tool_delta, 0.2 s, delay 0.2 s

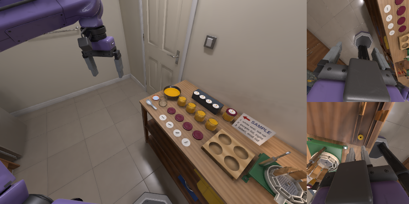R 616 540 -165, 0 100 1, -50 1 -86, 22. L -178 226 385, 0 100 0, 99 0 -11, 94. Base. Camera 708, 0 71 70, 100 0 0

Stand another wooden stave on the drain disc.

R561595529499501549500 L500500500 B500500500
